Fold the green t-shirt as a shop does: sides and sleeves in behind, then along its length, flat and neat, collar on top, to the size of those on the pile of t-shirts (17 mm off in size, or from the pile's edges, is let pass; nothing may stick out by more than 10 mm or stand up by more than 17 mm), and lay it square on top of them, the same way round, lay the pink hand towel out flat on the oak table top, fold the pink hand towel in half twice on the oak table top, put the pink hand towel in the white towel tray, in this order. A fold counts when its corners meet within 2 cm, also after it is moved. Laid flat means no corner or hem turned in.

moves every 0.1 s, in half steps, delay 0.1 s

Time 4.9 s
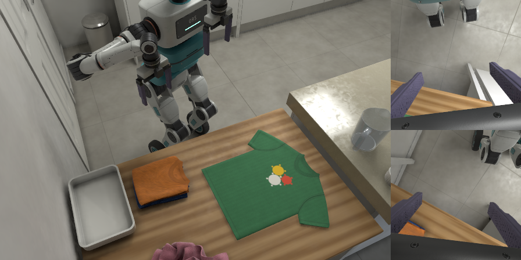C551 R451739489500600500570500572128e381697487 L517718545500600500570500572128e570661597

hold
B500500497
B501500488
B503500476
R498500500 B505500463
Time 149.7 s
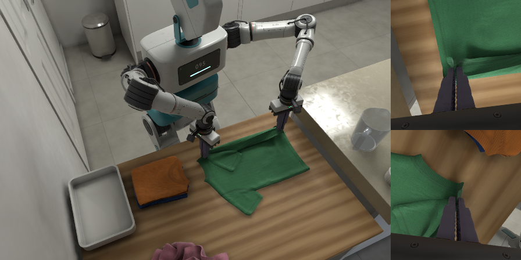C551 R501782439500600499432501573004e454661413 L586773468501600498406500466004e609690539

R494516515502498501500e537476534 L493520520
R495510511502498501500e524486522 L495512511502500501500
R497506505e510494510 L497506505
Re502498501
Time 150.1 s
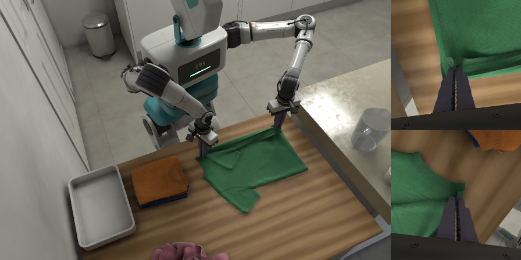C551 R500785442500600500431500572004e463655421 L584776472500600500406500466004e609691541

R500500500
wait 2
L501504498
R499502502 L502510497
R499502502502498501500 L502516497
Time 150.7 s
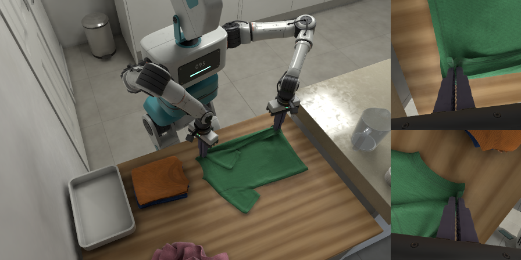C551 R500785442500600500431500572004e463655421 L584777472500600500406500466004e609692541

R499502502 L503520495
R499502502500498500500 L505522493
R498504503500498500500 L503522492
R499504502e509496509 L503522492
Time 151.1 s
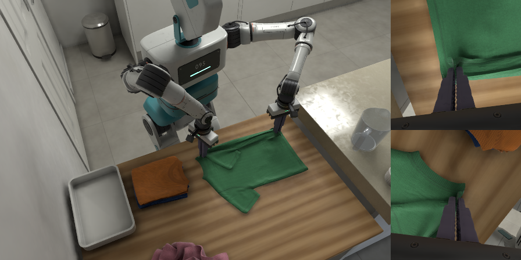C551 R500785442500600500430500571004e463656421 L585781471500600500406500466004e610693539

R499504502 L504520491
L505516493
L503510495
hold
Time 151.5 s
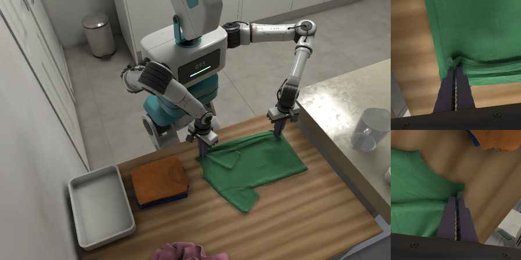C551 R500786443500600500430500571004e465655422 L586785469499600500406500466004e609695537

R500502500
L500500500
hold
R497502500500498500510 L500500500500500500508
R496500502500498500508 L502500501
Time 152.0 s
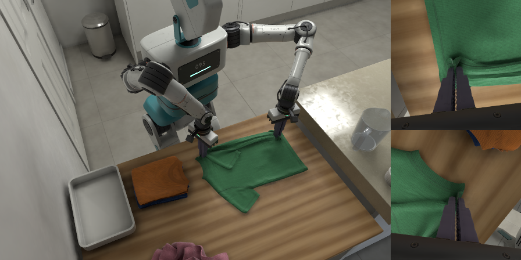C551 R500786443500600500430500571004e465655422 L586786469499600500406499466004e609695537

R497498505500496500518 L506500502501500498518
R495498507 L508498503
R495498507500498500516e506492512 L508498503500500500526
R495498507e507490515 L509498504
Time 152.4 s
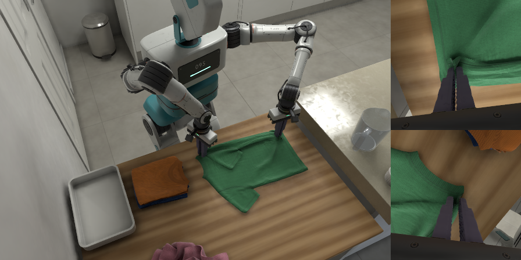C551 R499786444500600500428500570012e465654423 L587785470500600501406500466004e609695537

R497496505500500500516e505490511 L509496504500500500522
R498494503e500492507 L508494503
R495494504500500500504 L506492502500500500504
R495492504 L506492502
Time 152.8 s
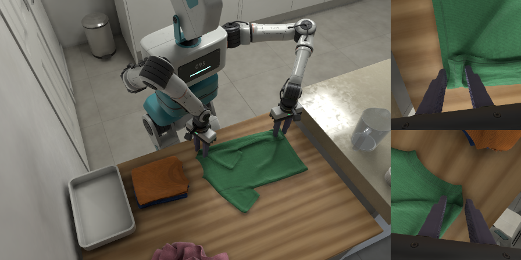C551 R498785445500600500428500570040e466652425 L589784470500600501406500466040e610695539

R498488503 L504488501
R499482502500494500500 L503482500500502500500
R500474500500488500500 L503476500500504500500
R503470495500480500500 L502472497500508500500
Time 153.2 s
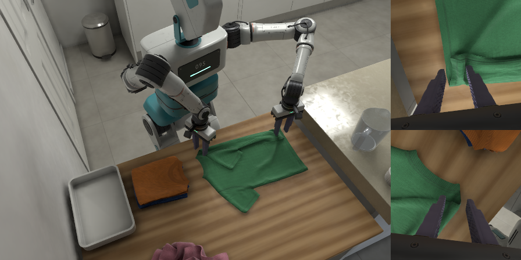C551 R497781445500600500426500567040e463651425 L590781470500600500406500467040e610694540

R508470486502472501500 L504472491500512500500
R512476477502468501500 L506478485500516500500
R514480473500466500500 L507482480500518500500e496484485
R515486472500464500500 L510488480500520500500e497490483
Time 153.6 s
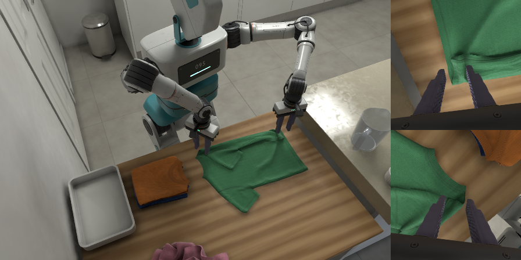C551 R499775442500600501414500550040e455651421 L590776468500600500403500476040e609692540

R517490470500462500500e478526469 L508490479500522500500e498496482
R519492467498462499500e474536464 L509494477500520500500
R517492466498464499500e472542463 L509496477500520500500
R517490466500464500500e476542465 L509494477500520500500
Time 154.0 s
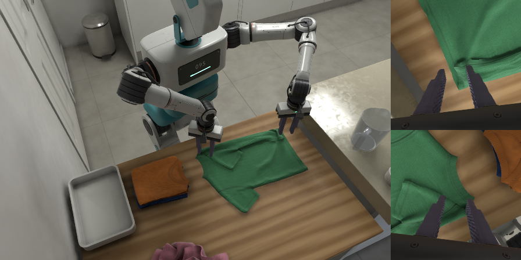C551 R503773434500600500402500521040e448659412 L593774463500600500400500494040e609691534

R517490466500464500500e479540470 L509494477500522500500
R517492466500464500500e487532481 L509494477498522499500
R516492467500464500500 L509494477498520499500
R518490468498462499500 L509492477500520500500
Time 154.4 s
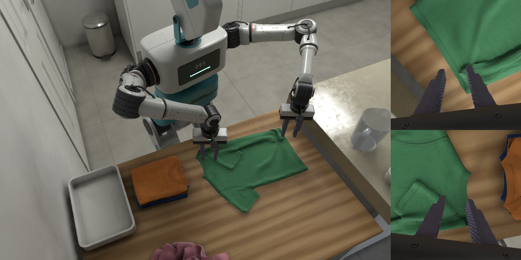C551 R507771427500600501400500497040e445665408 L594772458500600500400500508040e608691531

R519490467498462499500 L511492478500520500500
R519492467500464500500 L510494480500520500500
R517492466500464500500 L508494479500520500500
R517492466498464499500 L507494476500522500500
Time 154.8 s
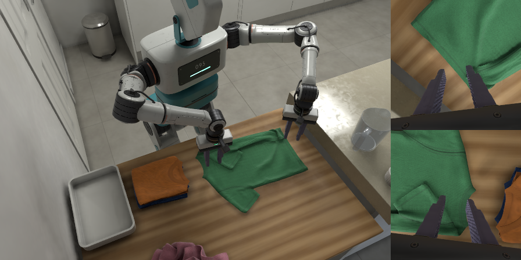C551 R511769420500600501405500470040e444668407 L597771454500600500403500523040e607691527

R519492467498464499497 L509496477500522500497
R520494468498464499500 L510498480498520499500
R522498469500464497500 L508498479498520499497
R522502469499464494500 L508500479500522500500
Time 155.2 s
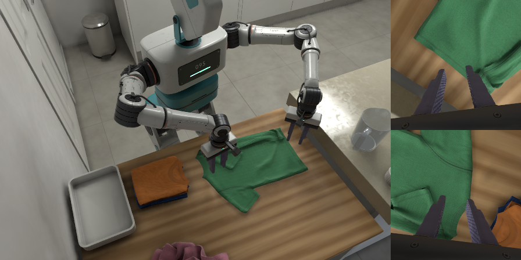C551 R515767413500600500417500445040e445671405 L598770449500600500408500538037e606691523

R523504467497464493500 L508502479500524500500
R525506469496464492500 L508502479500522500500
R525504471497464490500 L508502479500522500500
R525506471499464492500 L506504477500522500500
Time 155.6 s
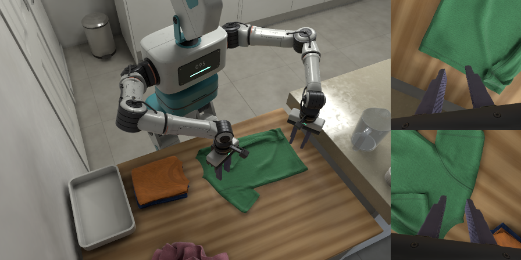C551 R520768406506600499435503424037e445676404 L600770444499600500416499554037e605692519

R527506470497464493500 L506504477498522499500
R525506471497464493500 L507504480498522499500
R525506471499464492500e503516495 L507504480500522500500
R525506469497464490500 L508504479500522500500
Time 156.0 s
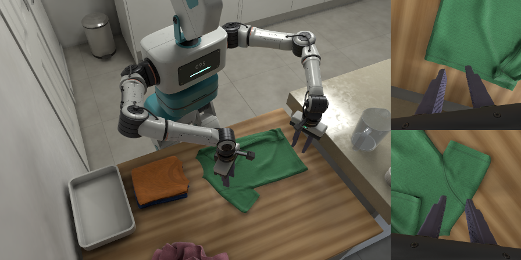C551 R525770400511599500458505409037e446680402 L601771440500600500426500567037e603693515

R527506470497464490500 L508504479500522500500
R525506471497464493500 L508502479498522499500
R525506471497464493500 L508502479498522499500
R525506471497464493500 L507504480500522500500
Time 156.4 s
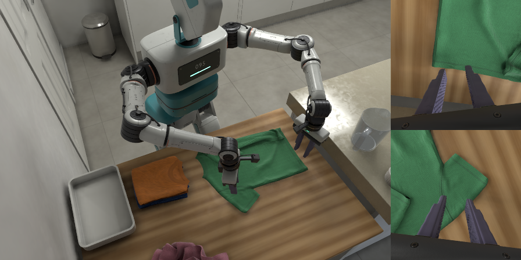C551 R531771394516599503484505401037e448684401 L603772435500600500438500579037e601695510

R525506469499466492500 L507504480500522500500
R525506469497464490500 L506504477500522500500
R524506470496464492500 L508504479501522498500
R524506473497466493500 L507504480501522498500
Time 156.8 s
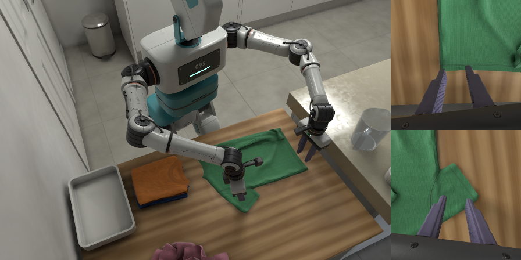C551 R536772387521598506511504401037e450690401 L605773430499600500452499588037e599696505

R523504475497470493500 L506502482498520499500
R517504480499476494500 L505502486498514499500
R512502487498482496500 L503500490500510500500
R506502492 L502500494500506500500
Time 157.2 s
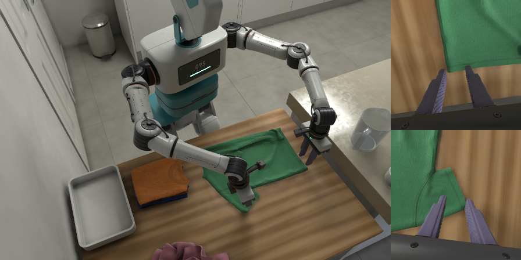C551 R541773382523597510533502406037e456696401 L606773427500600500465500594037e596698500

R502500497498498499500
hold
hold
hold
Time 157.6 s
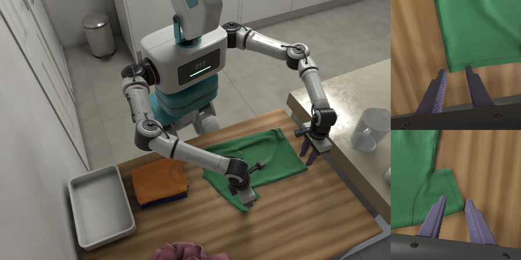C551 R541773381524597510534501406037e456696401 L606773426500600500466500594037e595698500

hold
R500504500499500504497 L500504500500500500497
R502508501497500508496 L502510501500500500496
R503514500495500514500 L502516501
R503520500492502519500 L502520501500502500500
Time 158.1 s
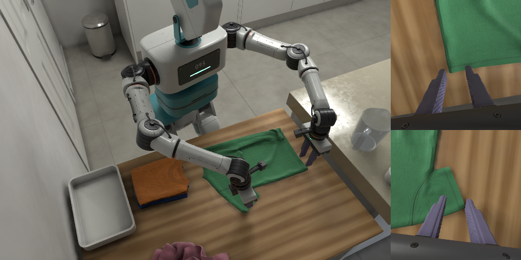C551 R541774381521597509534501406037e458696402 L606774426500600500466500594037e595698500

R502524501490502520500 L502522501
R500524503492502521497 L502524501500502500497
R500528500492502519500 L502528501
R502532501492500514500 L502532501
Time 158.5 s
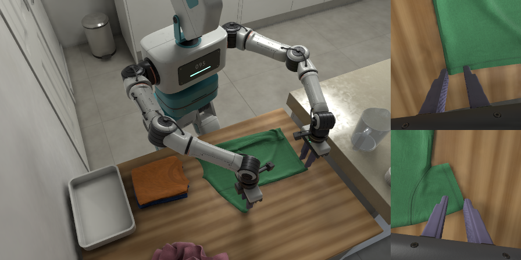C551 R542779382505600502532501405030e471697407 L606780427500600500467500595030e595701500

R500534500 L502532501
R500530500499500502500 L500530500
R500526500 L499526502
R500518500 L500518500
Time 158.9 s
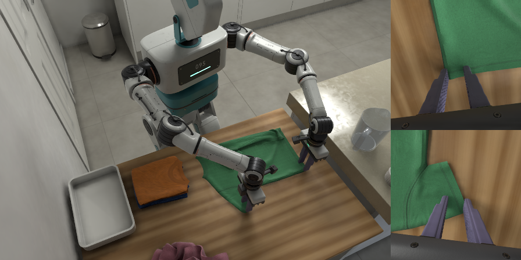C551 R542786382500600500532500405030e474700408 L607786427500600500467500595030e595704500

L501508498
R500504500500500500496 L500504500500500500496
L499504502
R498504503500500500491 L498504503500500500491
